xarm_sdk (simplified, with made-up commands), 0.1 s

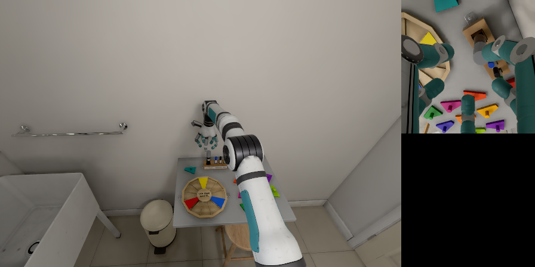R 768 141 991, -3 5 -100, 12 -99 -5, 60, tips 0 -38 147, 36 -12 147, 22 31 147, -22 31 147, -36 -12 147. Base. Camera 31 187 1651, 79 -1 -61, -1 -100 0
arm.set_servo_cartesian([767.6, 140.6, 990.7, -177.1, 1.4, 7.2])
arm.set_gripper_position(321)
arm.move_thumb(0.0, -37.9, 146.6)
arm.move_index(35.5, -11.7, 146.5)
arm.move_middle(22.3, 30.5, 146.8)
arm.move_ring(-22.3, 30.5, 146.8)
arm.move_little(-36.1, -11.7, 146.5)
base.move(0.0, 0.0, 0.0)

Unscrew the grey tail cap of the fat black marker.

arm.set_servo_cartesian([779.2, 124.9, 985.5, -179.8, 0.2, 4.1])
arm.move_thumb(0.0, -37.7, 147.0)
arm.move_index(35.9, -11.9, 146.6)
arm.move_middle(22.6, 30.8, 146.9)
arm.move_ring(-22.6, 30.7, 146.9)
arm.move_little(-35.8, -11.9, 146.6)
base.move(-0.1, -0.2, 0.0)
